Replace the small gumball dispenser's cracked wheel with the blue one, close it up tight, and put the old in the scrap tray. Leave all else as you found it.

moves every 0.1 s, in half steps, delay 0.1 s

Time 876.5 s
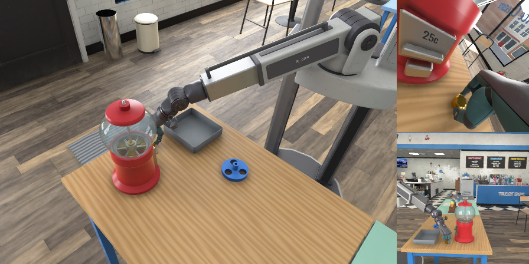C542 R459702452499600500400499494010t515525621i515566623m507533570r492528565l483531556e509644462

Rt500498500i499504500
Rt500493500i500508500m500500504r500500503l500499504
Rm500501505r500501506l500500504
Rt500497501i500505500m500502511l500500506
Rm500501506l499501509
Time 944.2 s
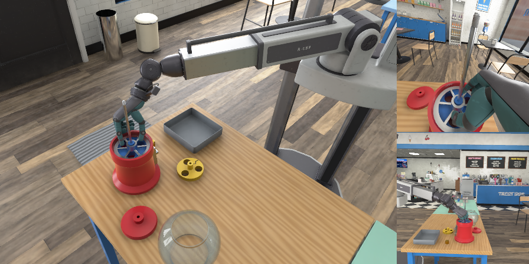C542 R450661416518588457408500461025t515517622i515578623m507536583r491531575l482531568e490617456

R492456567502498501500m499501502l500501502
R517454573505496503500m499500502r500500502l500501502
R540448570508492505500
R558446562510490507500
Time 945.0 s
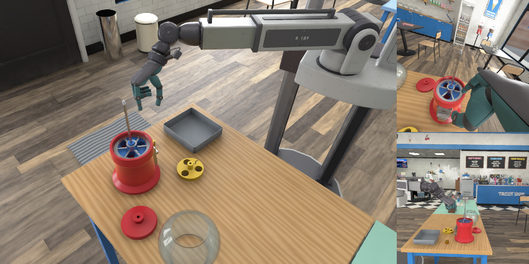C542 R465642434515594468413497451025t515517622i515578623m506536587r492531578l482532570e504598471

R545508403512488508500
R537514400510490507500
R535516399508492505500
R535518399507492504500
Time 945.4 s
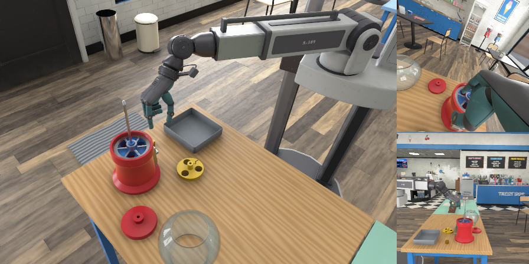C542 R475644414512597478417498444025t515517622i515578623m506536587r492531578l482532570e513597453

R535518399507490504500
R533518399508490505500
R533518399507492507500
R534518400506492506500
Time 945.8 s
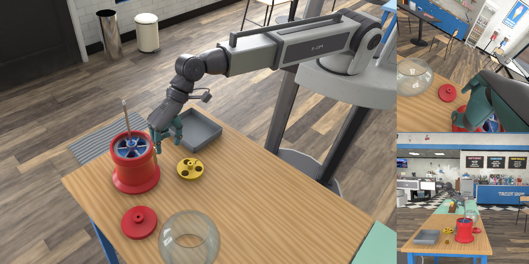C542 R484649389508599486422498438025t515517622i515578623m506536587r492531578l482532570e521600428

R534518400507492504500
R533518399508492505500
R533518399507490507500
R533518402506490506500
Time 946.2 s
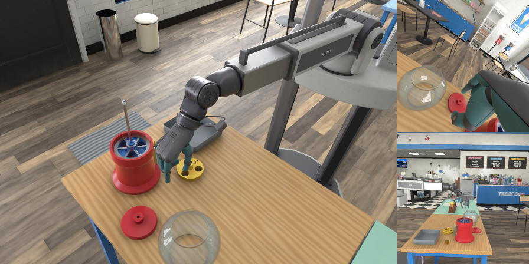C542 R490652370505600492426498433025t515517622i515578623m506536587r492531578l482532570e525602412

R533518402507492504500
R533518402508492505500
R530516410507492504500
R524512430505494503500
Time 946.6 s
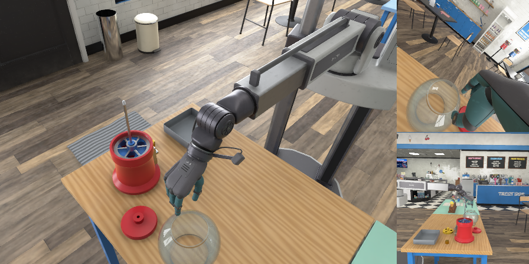C542 R497656349502600498430500428025t515517622i515578623m506536587r492531578l482532570e531605392

R516508453502496504500
R508504477
R502502494500500500500
hold
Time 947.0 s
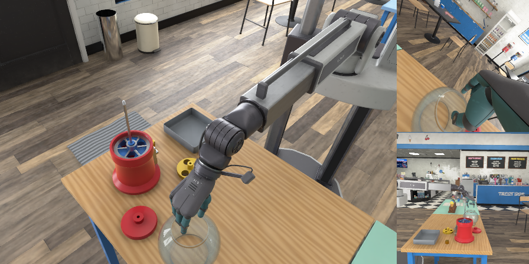C542 R500658341500600500432500427025t515517622i515578623m506536587r492531578l482532570e534606381

hold
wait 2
R496500502
hold
hold
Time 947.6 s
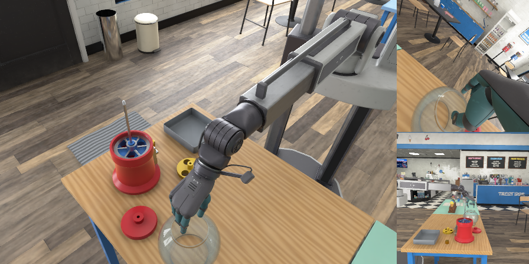C542 R500658341500600500432500427025t515517622i515578623m506536587r492531578l482532570e534606382

hold
Rt500499500i500501500
Rt500491502i500512498m500505506r499501502
Rt498472501i501531492m498525521r497513520l499503509
Rt499457492i504544482m497564527r495547536l493526529
Rt499458483i505536481m498582512r498580527l487564527
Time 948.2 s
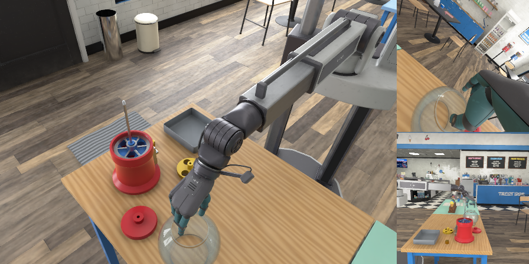C542 R500658341500600500432500427061t514499624i516599619m505551602r488538591l481534576e534606382

Rt499472483i505521485m500569495r500579505l488584497
Rt501488489i503510491m501534490r498558485l491563481
Rt502496494m501514492l499529481
Rl501508491
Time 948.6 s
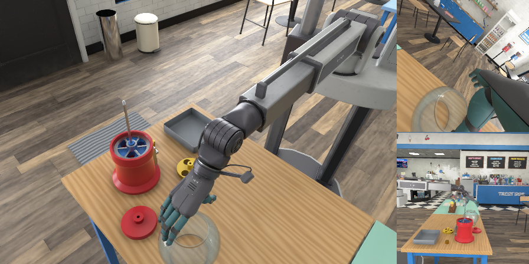C542 R500658341500600500432500427093t513464607i521628601m504627606r488622607l468614588e534606382

R500506500t500501500i500497503m500498503r500496503l503500500
R500528500t500505503i500493506m500492507r500491508l503496505
R500548500t500508506i500490509m500489509r500488510l503493508
R498552499t500509508i500489509m500489509r500489509l502491509
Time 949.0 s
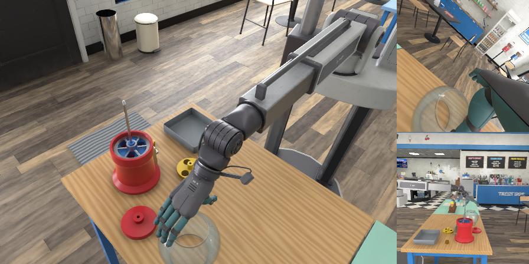C542 R500660341500600500432500427093t515465606i521627602m504627607r488627604l470619583e534609382

R498542499t500512508i500489508m500489508r500489508l501491509
R500522500t500510506i500489507m500489507r500489507l500490508
Rt500511505i500489507m500489506r500489507l500490507
Rt500506503m500495503r500494503l500495504
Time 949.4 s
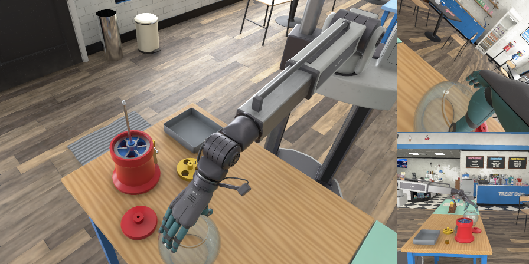C542 R500669341500600500432500427093t515477615i521613613m504613618r488613615l471608594e534616382

Rt500498498m500496502r500495502l500496503
Rt500497498i500496502m500496502r500493501
Rt500501500i500496502l500497502
Ri500496502m500496501r500495500l500497502
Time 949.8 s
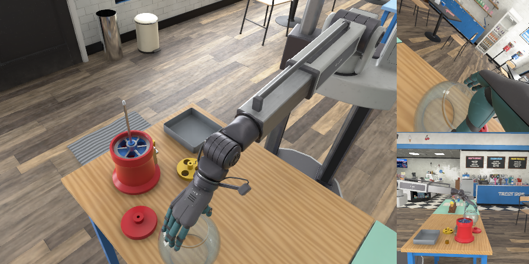C542 R500669341500600500432500427093t515481617i521605618m504606622r488604620l471601599e534616382

Rt500504502i500497501m500496500r500496500l501497502
Rt500504502i500497501m500495500r500496500l501497502
Rt500504503m499500500r500496500l500496502
Rt500504502m500501500r500496500l500496502
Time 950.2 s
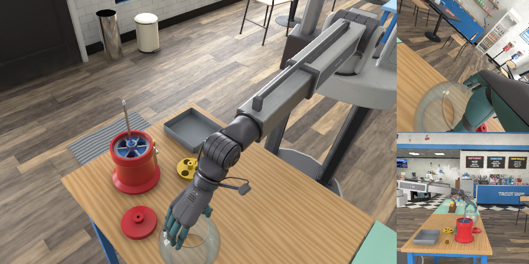C542 R500669341500600500432500427093t515486620i521600620m504601623r488597620l472597601e534616382

Rt500505502i500497501r500496500l500496502
Rt500506501i500496501r500502500l500496502
Rt500501500i500499500l500496502
Rt500509502i500496501m500497501r500499500l500502499
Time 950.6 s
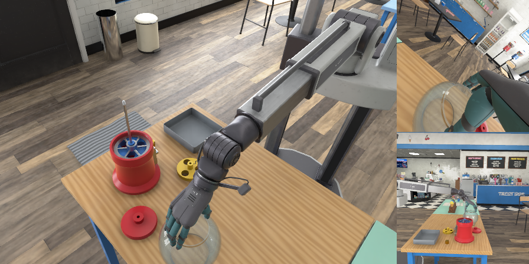C542 R500669341500600500432500427093t515490622i521599621m504602623r488597620l472592603e534616382

Rt500521503i500490502m500493501
Rt501533502i499483503m500490501r500496501
Rt501533502r500496501
Rt500532501r500495501
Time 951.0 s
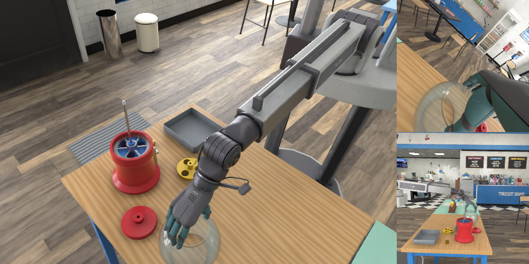C542 R500669341500600500432500427092t516492622i521598621m504600623r487597620l472594602e534616382

Rt500531501r500496500
Ri500483503
Rm500491501
R497480501r501495501
R496450502500502500500
R488426514500506500500
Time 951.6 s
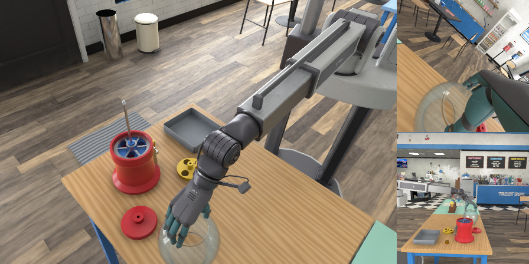C542 R500666341500600500432500427092t515492622i521598621m504600623r487596620l472594602e533615382

R480412530500508500500
R471408541500508500500
R465408549500510500500
R463412552500510500500
